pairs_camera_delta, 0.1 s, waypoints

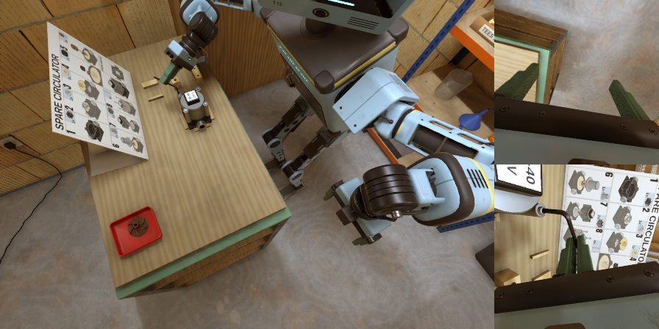R -276 -283 854, -66 72 22, -26 6 -97, 4. L 231 129 614, -3 42 91, 46 81 -36, 110. Base. Camera 838, 3 -41 -91

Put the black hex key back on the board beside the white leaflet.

R: position x=+0 y=-3 z=-8 rotation rx=-0.1 ry=-0.1 rz=+0.1 grip=-4 | L: position x=+0 y=+1 z=+0 rotation rx=+0.1 ry=+0.1 rz=+0.0 | base forward=+0 left=+0 turn_left=+0.0
